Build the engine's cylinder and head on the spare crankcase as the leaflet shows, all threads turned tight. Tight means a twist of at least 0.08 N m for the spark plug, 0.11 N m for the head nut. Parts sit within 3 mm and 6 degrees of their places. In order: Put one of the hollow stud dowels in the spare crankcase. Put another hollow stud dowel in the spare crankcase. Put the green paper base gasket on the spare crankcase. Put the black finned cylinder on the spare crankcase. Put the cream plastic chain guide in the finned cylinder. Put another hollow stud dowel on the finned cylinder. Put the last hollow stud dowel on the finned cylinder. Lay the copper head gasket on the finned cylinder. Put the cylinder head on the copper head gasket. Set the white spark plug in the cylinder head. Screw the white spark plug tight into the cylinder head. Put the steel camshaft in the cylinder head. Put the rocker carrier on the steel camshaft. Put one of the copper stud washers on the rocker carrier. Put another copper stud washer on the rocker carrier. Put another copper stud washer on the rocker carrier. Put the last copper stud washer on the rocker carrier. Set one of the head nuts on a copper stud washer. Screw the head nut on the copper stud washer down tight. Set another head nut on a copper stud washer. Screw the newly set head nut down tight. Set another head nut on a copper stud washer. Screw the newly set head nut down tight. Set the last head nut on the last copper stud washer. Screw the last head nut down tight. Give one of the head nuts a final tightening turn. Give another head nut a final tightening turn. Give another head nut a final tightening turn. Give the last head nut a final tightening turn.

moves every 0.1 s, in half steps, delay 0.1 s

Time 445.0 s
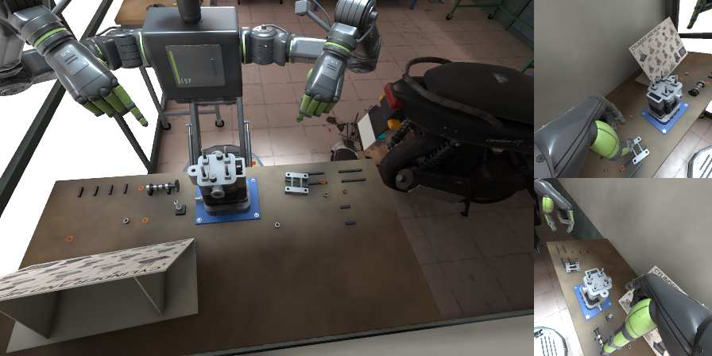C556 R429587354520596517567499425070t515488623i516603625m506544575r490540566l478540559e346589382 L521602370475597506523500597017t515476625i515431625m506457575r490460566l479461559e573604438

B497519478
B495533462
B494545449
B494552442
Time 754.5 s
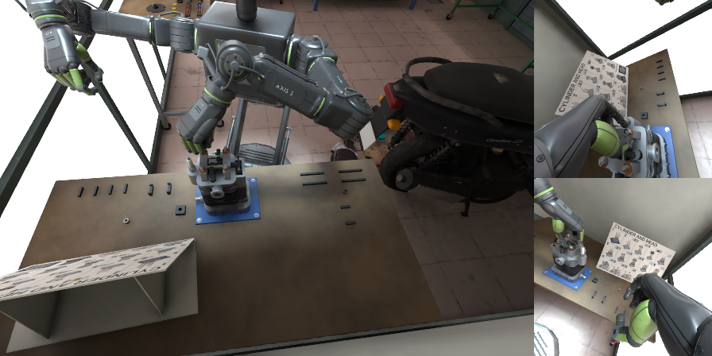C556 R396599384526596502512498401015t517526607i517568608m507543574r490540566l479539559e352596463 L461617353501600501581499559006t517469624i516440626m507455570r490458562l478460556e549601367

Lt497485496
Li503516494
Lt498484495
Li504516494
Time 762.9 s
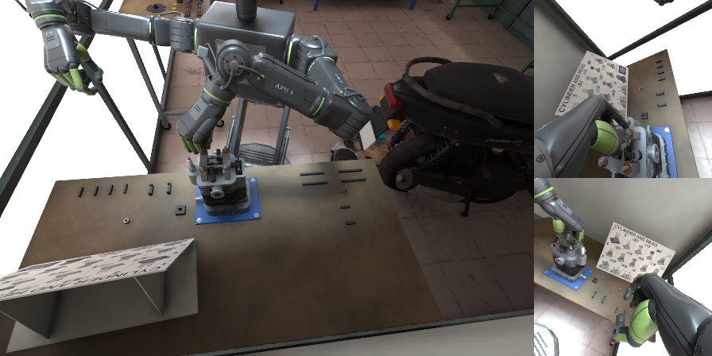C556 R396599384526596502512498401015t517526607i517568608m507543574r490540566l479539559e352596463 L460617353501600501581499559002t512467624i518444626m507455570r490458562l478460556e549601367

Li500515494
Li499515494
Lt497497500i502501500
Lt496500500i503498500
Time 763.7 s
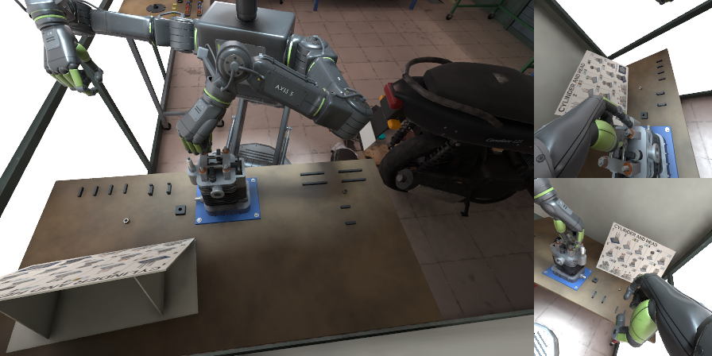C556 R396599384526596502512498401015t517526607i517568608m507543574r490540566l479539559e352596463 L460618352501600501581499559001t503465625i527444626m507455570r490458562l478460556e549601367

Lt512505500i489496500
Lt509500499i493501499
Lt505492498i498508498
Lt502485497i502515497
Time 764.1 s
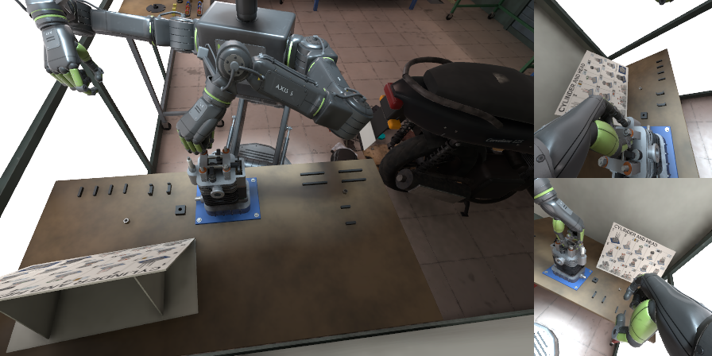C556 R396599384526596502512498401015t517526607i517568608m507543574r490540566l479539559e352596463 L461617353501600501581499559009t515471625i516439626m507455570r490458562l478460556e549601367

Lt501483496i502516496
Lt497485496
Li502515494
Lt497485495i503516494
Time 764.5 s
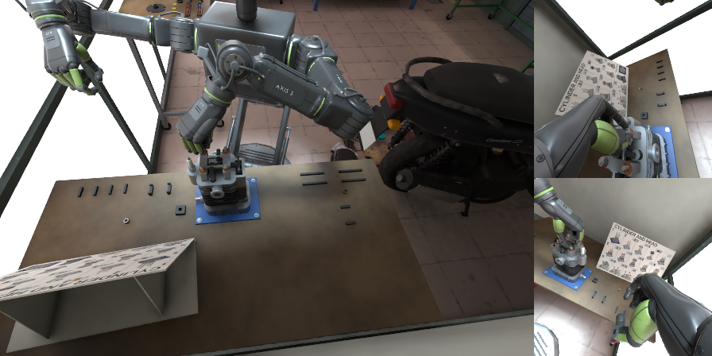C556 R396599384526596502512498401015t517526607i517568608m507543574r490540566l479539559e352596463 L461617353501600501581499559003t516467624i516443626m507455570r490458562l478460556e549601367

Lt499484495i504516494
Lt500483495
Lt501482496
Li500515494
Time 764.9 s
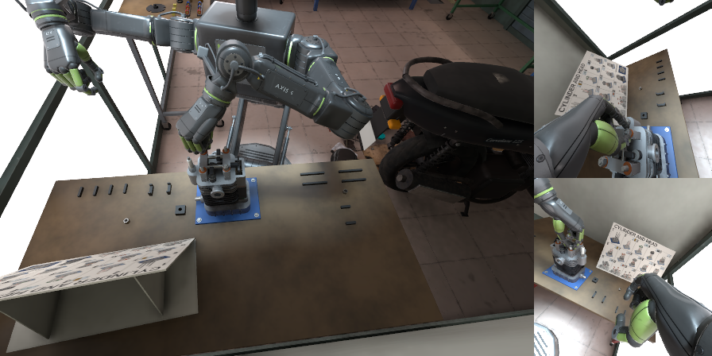C556 R396599384526596502512498401015t517526607i517568608m507543574r490540566l479539559e352596463 L460617353501600501581499559002t511466624i520444626m507455570r490458562l478460556e549601367

hold
Lt504483496i499515495
Lt496498500i504501500
Lt494500500i506499500
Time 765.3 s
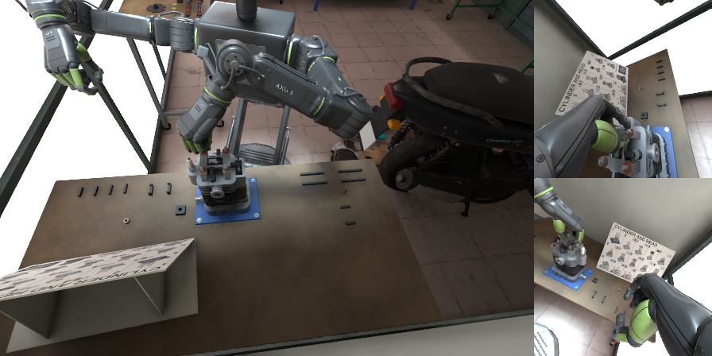C556 R396599384526596502512498401015t517526607i517568608m507543574r490540566l479539559e352596463 L461617353501600501581499559000t509465625i522445626m507455570r490458562l478460556e549601367

Lt496501499i505498499
Lt501504500i499495500
L502498503t508506500i493494500
Lt512506500i489495500
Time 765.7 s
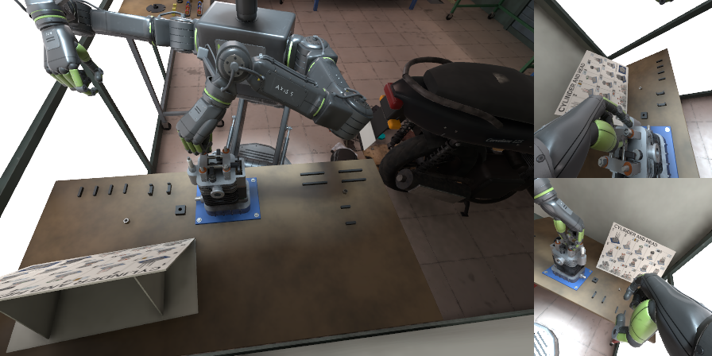C556 R396599384526596502512498401015t517526607i517568608m507543574r490540566l479539559e352596463 L461618352501600501581498559001t504465624i527443625m507455570r490458562l478460556e549601367

Lt510503499i491498500
Lt506496498i496504499
Lt502488497i500512497
Lt501483497i502517496
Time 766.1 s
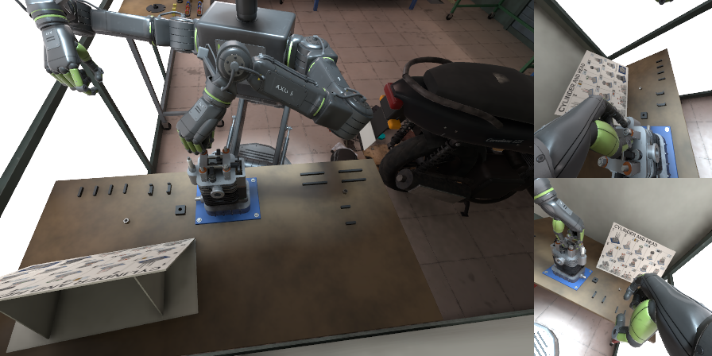C556 R396599384526596502512498401015t517526607i517568608m507543574r490540566l479539559e352596463 L461618353501600501581499559007t516470624i516440626m507455570r490458562l478460556e549601367

Lt498485496i503516495
Lt498485496i503516495
Lt498485495
Lt500484495i503516494
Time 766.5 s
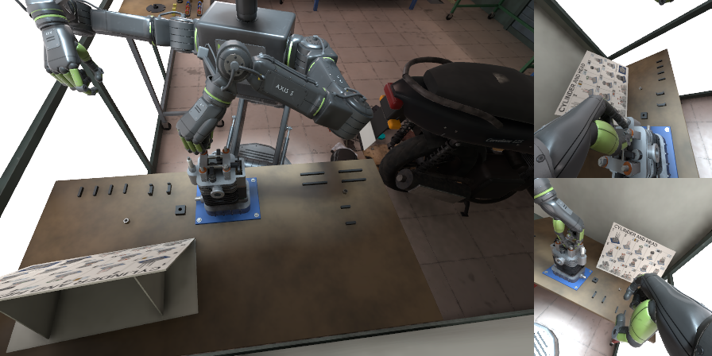C556 R396599384526596502512498401015t517526607i517568608m507543574r490540566l479539559e352596463 L460617353501600501581499559003t514467624i517443626m507455570r490458562l478460556e549601367

Lt501483495
Lt501483496
Lt503482496i501516494
hold
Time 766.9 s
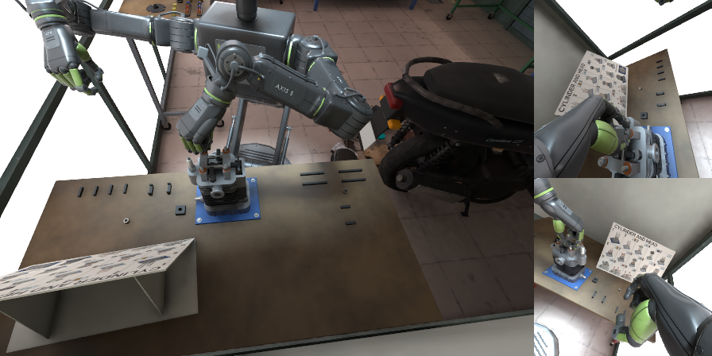C556 R396599384526596502512498401015t517526607i517568608m507543574r490540566l479539559e352596463 L460617353501600501581499559001t510466624i520444626m507455570r490458562l478460556e549601367

hold
Lt498498500i502501500
Lt496501500i504498500
Lt495501500i504498500
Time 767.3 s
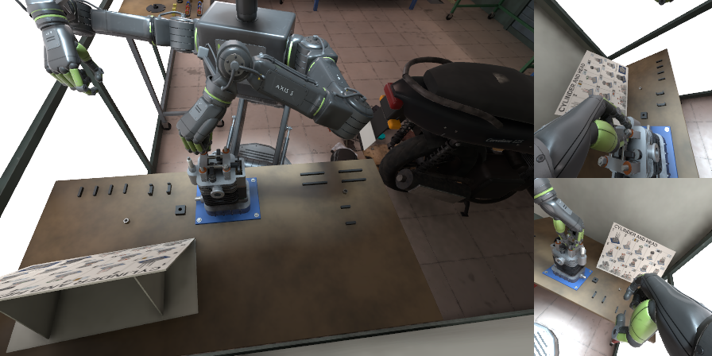C556 R396599384526596502512498401015t517526607i517568608m507543574r490540566l479539559e352596463 L461617353501600501581499559000t507464624i524446626m507455570r490458562l478460556e549601367

Lt499503500i501496500
Lt505505500i495494500
Lt511506500i490494500
Lt512505500i490496500
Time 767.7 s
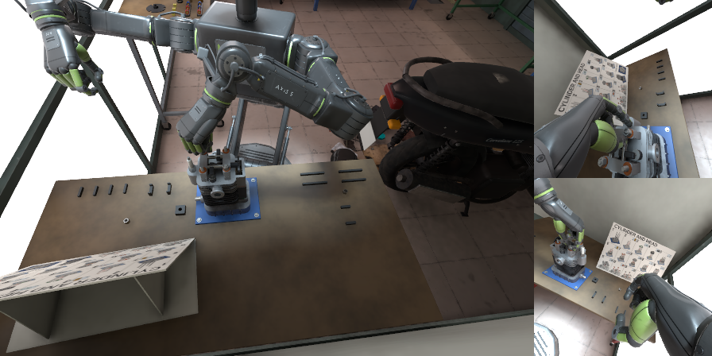C556 R396599384526596502512498401015t517526607i517568608m507543574r490540566l479539559e352596463 L460618353501600501581499559003t505467625i525442626m507455570r490458562l478460556e549601367

Lt508499499i494502499
Lt504491498i499510498
Lt502484496i502516496
Lt498484496i503516495
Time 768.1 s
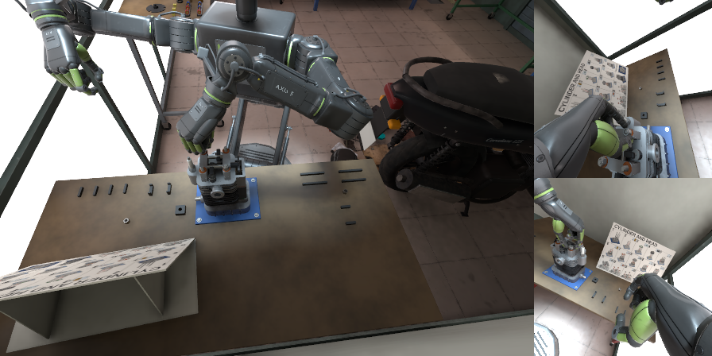C556 R396599384526596502512498401015t517526607i517568608m507543574r490540566l479539559e352596463 L460618353501600501581499559006t516469624i516441625m507455570r490458562l478460556e549601367

Lt497485496i502516495
Lt498485496i502515495
Lt499484495i502515494
Li504516494
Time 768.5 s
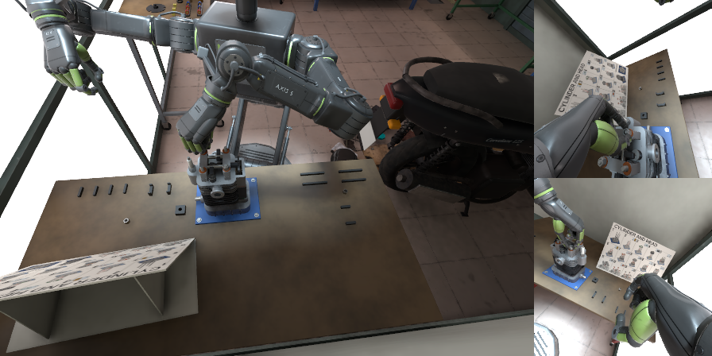C556 R396599384526596502512498401015t517526607i517568608m507543574r490540566l479539559e352596463 L460617353501600501581499559003t513467624i516443626m507455570r490458562l478460556e549601367

Lt501483495
Lt502482496
hold
Li500515495
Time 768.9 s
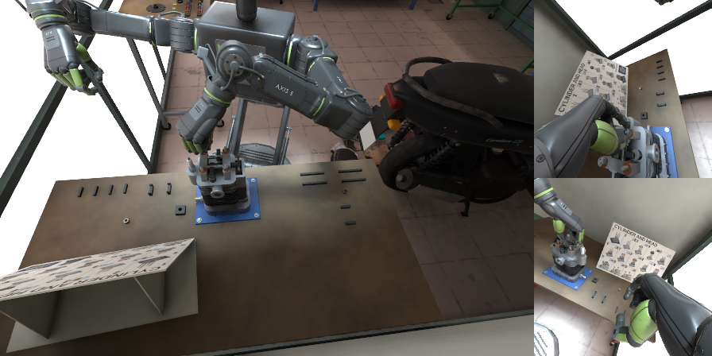C556 R396599384526596502512498401015t517526607i517568608m507543574r490540566l479539559e352596463 L460617353501600501581499559000t510465624i521445626m507455570r490458562l478460556e549601367

Lt497497500i503502500
Lt496499500i504500500
Lt495501500i504498500
Lt498502500i502497500
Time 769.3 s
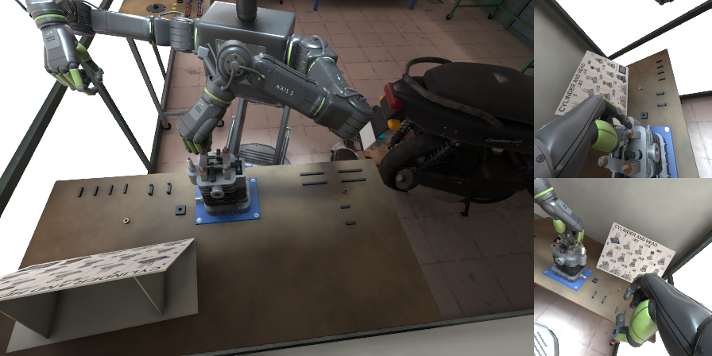C556 R396599384526596502512498401015t517526607i517568608m507543574r490540566l479539559e352596463 L461617353501600501581499559000t506464625i525446626m507455570r490458562l478460556e549601367

Lt503505500i498495500
Lt509506500i492494500
Lt512505500i489495500
Lt510501499i492499499
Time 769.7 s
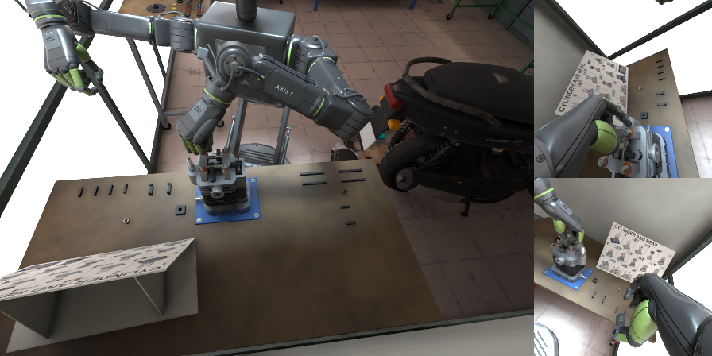C556 R396599384526596502512498401015t517526607i517568608m507543574r490540566l479539559e352596463 L460618353501600501581499559005t507468625i524441626m507455570r490458562l478460556e549601367

Lt505494498i496506498
Lt502487497i501514497
Lt501484496i503516496
Lt498485496i503516495
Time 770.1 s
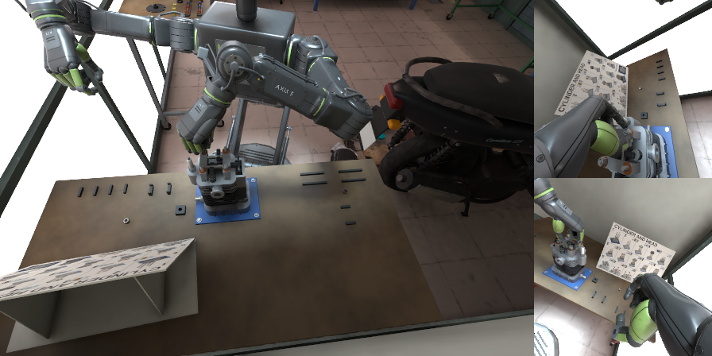C556 R396599384526596502512498401015t517526607i517568608m507543574r490540566l479539559e352596463 L461618353501600501581499559004t517468624i516442625m507455570r490458562l478460556e549601367

Lt497485496
Lt498485496
Lt499484495i502515494
Lt501483495i503516494
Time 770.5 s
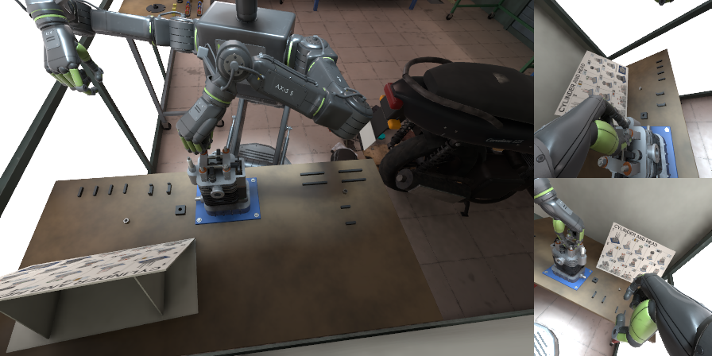C556 R396599384526596502512498401015t517526607i517568608m507543574r490540566l479539559e352596463 L460617353501600501581499559003t513467624i517443626m507455570r490458562l478460556e549601367

hold
Lt502482496
Li499515495
hold
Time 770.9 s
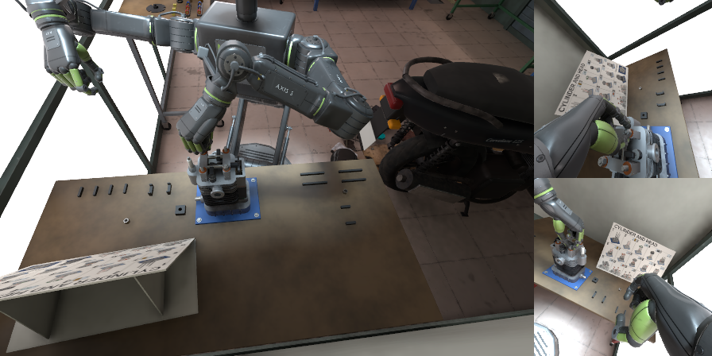C556 R396599384526596502512498401015t517526607i517568608m507543574r490540566l479539559e352596463 L461617353501600501581499559000t509465624i522445625m507455570r490458562l478460556e549601367

Lt498499500i503501500
Lt496501500i505498500
Lt496502500i504497500
Lt501504500i500495500
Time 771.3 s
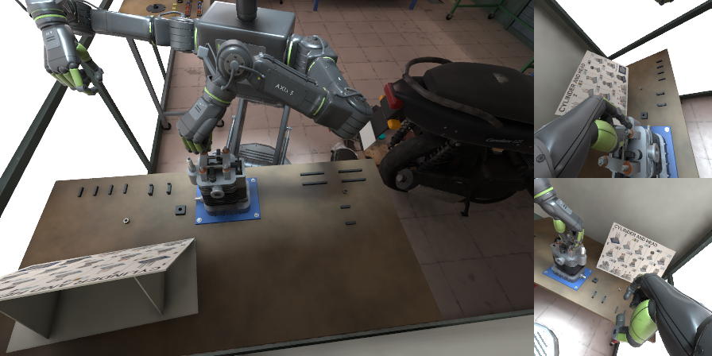C556 R396599384526596502512498401015t517526607i517568608m507543574r490540566l479539559e352596463 L461617353501600501581499559000t505464624i526446626m507455570r490458562l478460556e549601367

Lt507506500i494494500
Lt511506500i489494500
Lt511504500i490496500
Lt507497499i495503499
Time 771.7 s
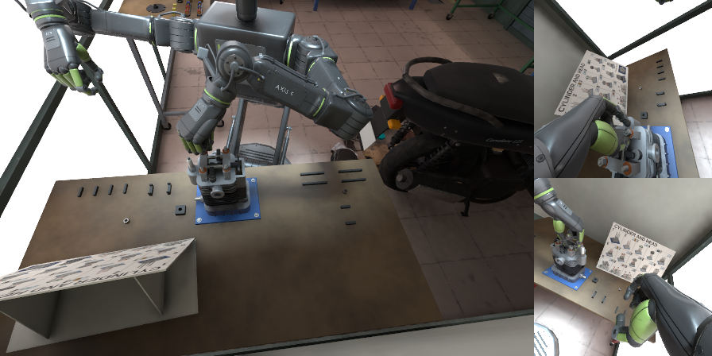C556 R396599384526596502512498401015t517526607i517568608m507543574r490540566l479539559e352596463 L461618353501600501581499559007t510470624i521440626m507455570r490458562l478460556e549601367

Lt503489498i500511498
Lt501483496i502517496
Lt497485496i502516495
Lt497485496
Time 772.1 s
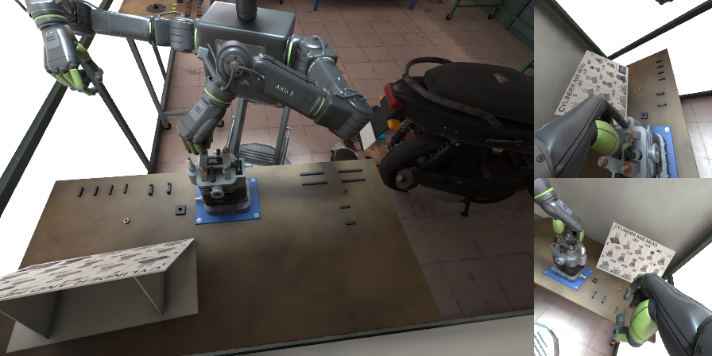C556 R396599384526596502512498401015t517526607i517568608m507543574r490540566l479539559e352596463 L461618353501600501581499559004t517467624i516442626m507455570r490458562l478460556e549601367

Li503516494
Lt499484495
Li504516494
Lt501483495
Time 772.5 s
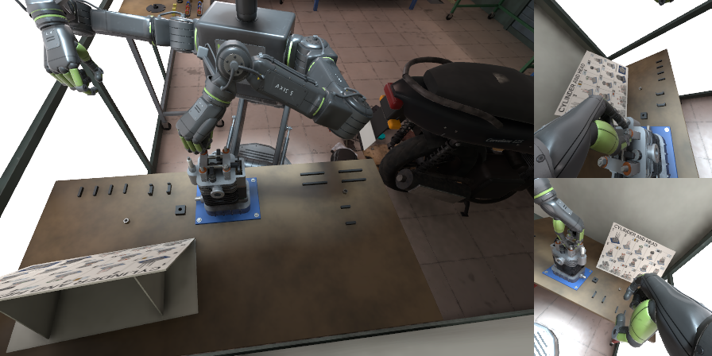C556 R396599384526596502512498401015t517526607i517568608m507543574r490540566l479539559e352596463 L460617353501600501581499559003t513467624i516443626m507455570r490458562l478460556e549601367

Lt501482496
Li500516494
hold
Lt497497500i503502500
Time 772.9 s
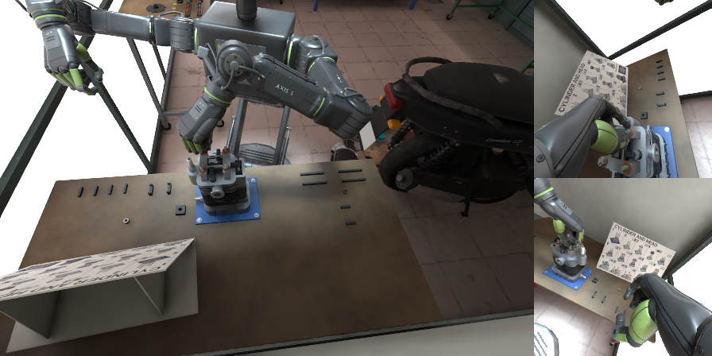C556 R396599384526596502512498401015t517526607i517568608m507543574r490540566l479539559e352596463 L461617353501600501581499559000t509465625i521445626m507455570r490458562l478460556e549601367

Lt496500500i505499500
Lt495501500i505498500
Lt499503500i502497500
Lt504505500i496495500
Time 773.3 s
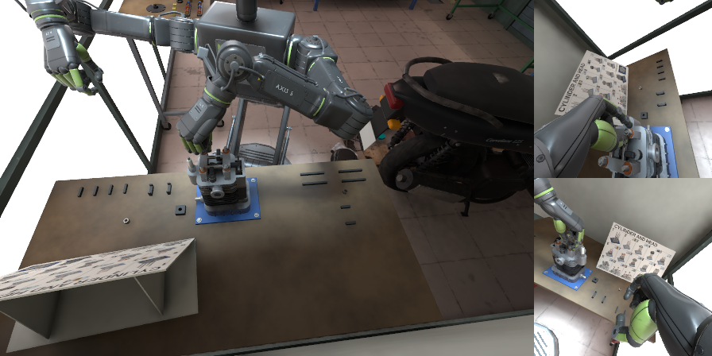C556 R396599384526596502512498401015t517526607i517568608m507543574r490540566l479539559e352596463 L461618353501600501581499559000t504465625i527445626m507455570r490458562l478460556e549601367

L502498503t510506500i491494500
Lt512505500i489495500
Lt509500499i493500499
Lt504492498i497508498
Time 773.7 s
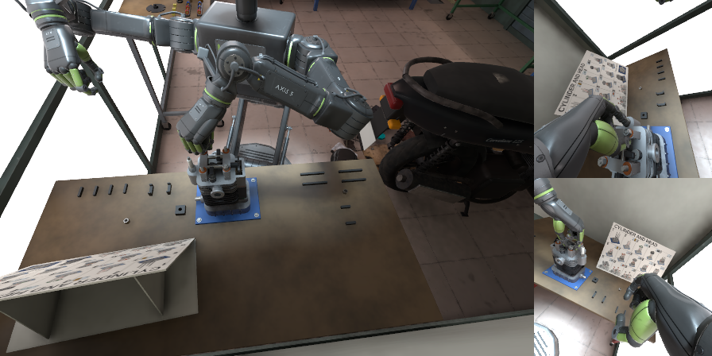C556 R396599384526596502512498401015t517526607i517568608m507543574r490540566l479539559e352596463 L461618353501600501581499559009t513470625i519439626m507455570r490458562l478460556e549601367

Lt501485496i501515496
Lt501483496i503517496
Lt497485496
Lt497485496i503516495
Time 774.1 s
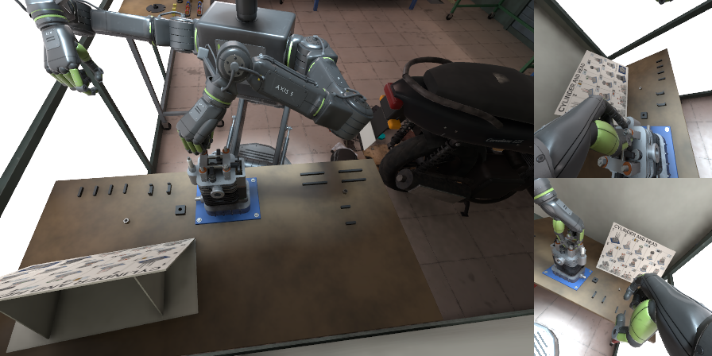C556 R396599384526596502512498401015t517526607i517568608m507543574r490540566l479539559e352596463 L461618353501600501581499559003t516467624i516443626m507455570r490458562l478460556e549601367

Lt498484495
hold
Lt501483496i502515494
Lt502482496i503515494
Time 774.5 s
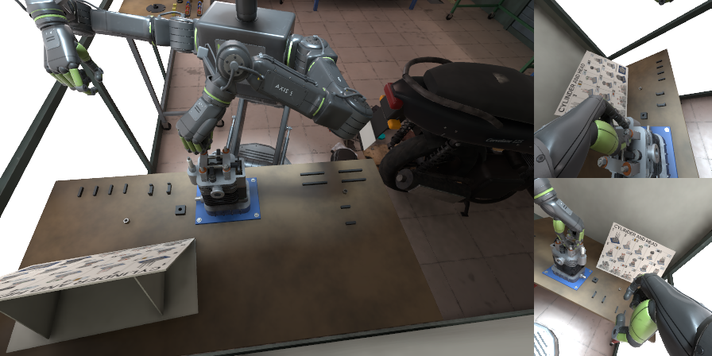C556 R396599384526596502512498401015t517526607i517568608m507543574r490540566l479539559e352596463 L460618353501600501581499559002t512467624i517444626m507455570r490458562l478460556e549601367

hold
Lt503482496i501515495
Li498515495
Lt497499500i503500500
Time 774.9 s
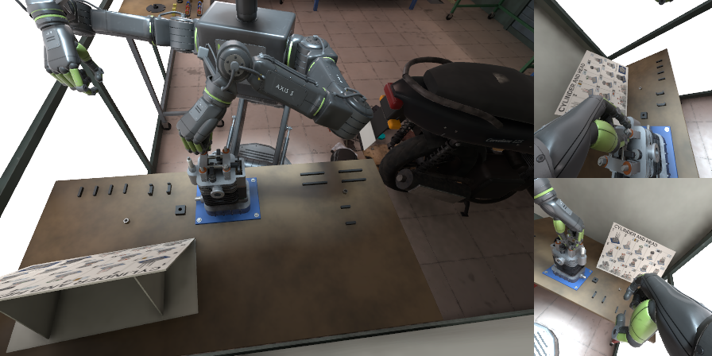C556 R396599384526596502512498401015t517526607i517568608m507543574r490540566l479539559e352596463 L461618353501600501581499559000t508464625i523446626m507455570r490458562l478460556e549601367

Lt495501500i505498500
Lt496502499i504497499
Lt501504500i499495500
Lt508506500i493494500
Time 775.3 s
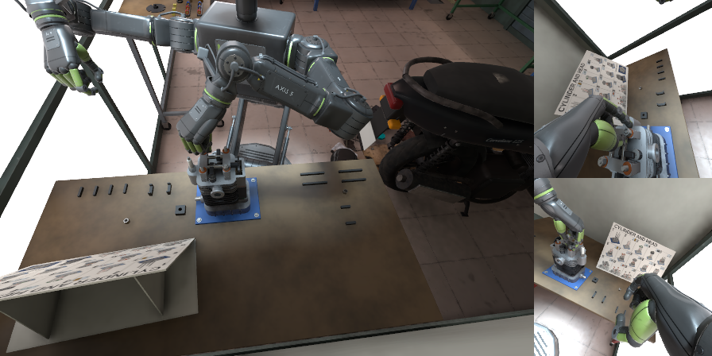C556 R396599384526596502512498401015t517526607i517568608m507543574r490540566l479539559e352596463 L461618353501600501581499559000t503464625i527445626m507455570r490458562l478460556e549601367

Lt512506500i489495500
Lt511503500i491498500
Lt506496499i495504499
Lt502488497i500512497
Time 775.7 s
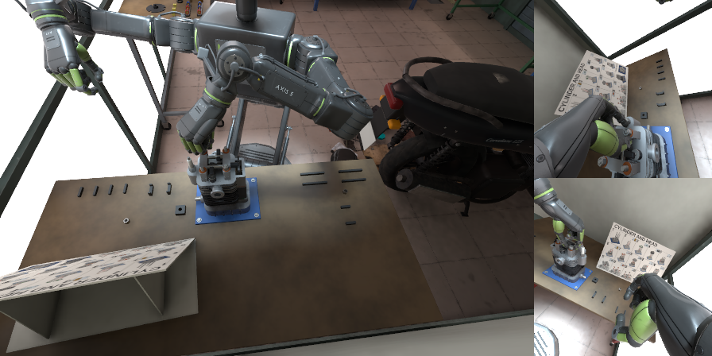C556 R396599384526596502512498401015t517526607i517568608m507543574r490540566l479539559e352596463 L461618353501600501581499559009t514471625i517439626m507455570r490458562l478460556e549601367

Lt501483496i502517496
Lt498485496i503516495
hold
Lt498485495i503516494
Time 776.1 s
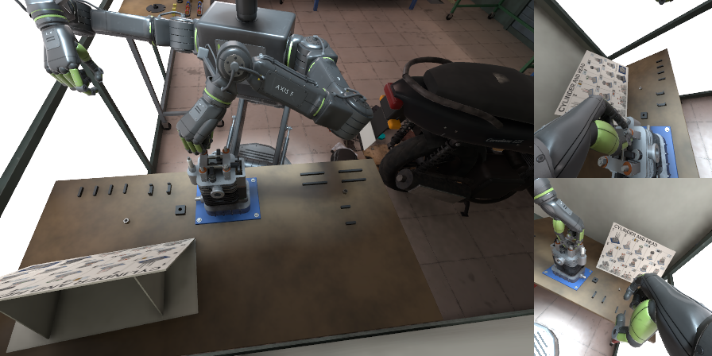C556 R396599384526596502512498401015t517526607i517568608m507543574r490540566l479539559e352596463 L461618353501600501581499559003t516467624i516443626m507455570r490458562l478460556e549601367

Lt499484495
Lt500483495i503515494
hold
Lt502482496i503516495
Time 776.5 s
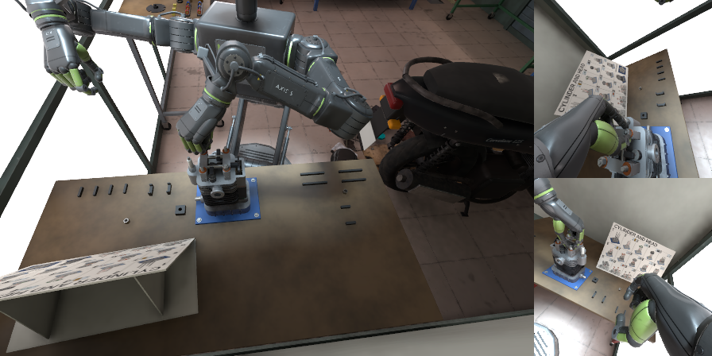C556 R396599384526596502512498401015t517526607i517568608m507543574r490540566l479539559e352596463 L460618353501600501581499559002t512467624i518444626m507455570r490458562l478460556e549601367

hold
Li499515495
Lt497498500i501501500
Lt496501500i504498500
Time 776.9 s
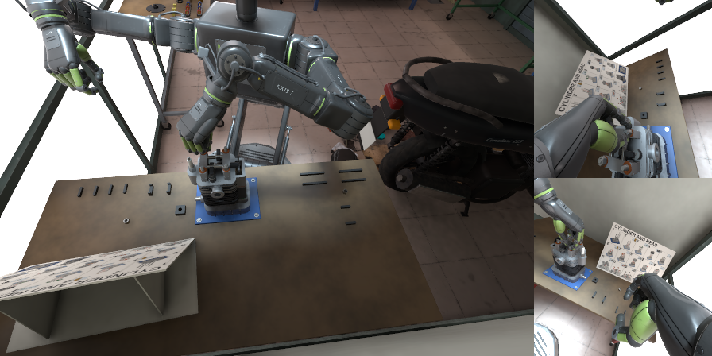C556 R396599384526596502512498401015t517526607i517568608m507543574r490540566l479539559e352596463 L461617353501600501581499559000t508464624i524446626m507455570r490458562l478460556e549601367

Lt495501500
Lt499503500i501496500
Lt505505500i495494500
Lt511506500i490494500
